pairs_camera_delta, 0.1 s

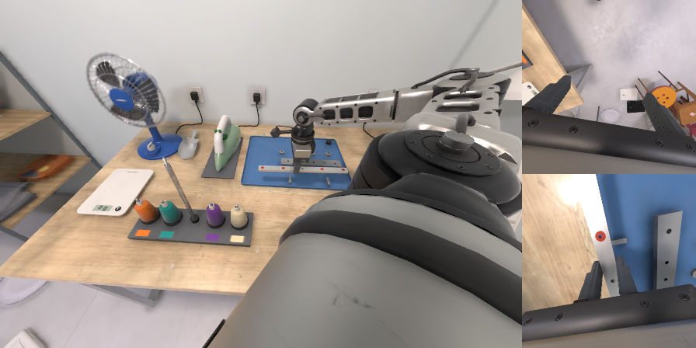R 126 -22 629, 0 70 71, 4 -71 70, 21. L -510 186 -10, 0 71 71, -63 55 -55, 110. Base. Head -51 45. Camera 521, 0 -71 -71

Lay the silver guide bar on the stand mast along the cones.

R: position x=-24 y=-21 z=-40 rotation rx=+0.0 ry=-0.9 rz=-1.2 grip=-21 | L: position x=+0 y=+0 z=+0
